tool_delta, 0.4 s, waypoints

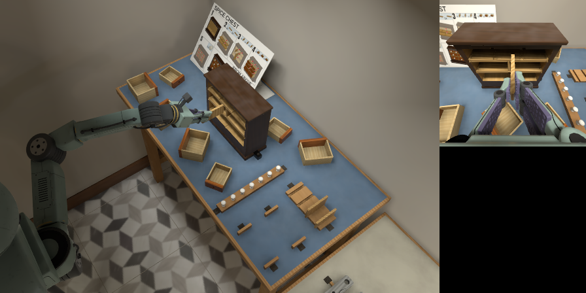R -57 1104 926, 67 57 47, 57 0 -82, 7. Base. Camera 1339, 0 82 58, 100 0 0

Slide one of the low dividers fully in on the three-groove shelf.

R506446508500500500493 B500500500
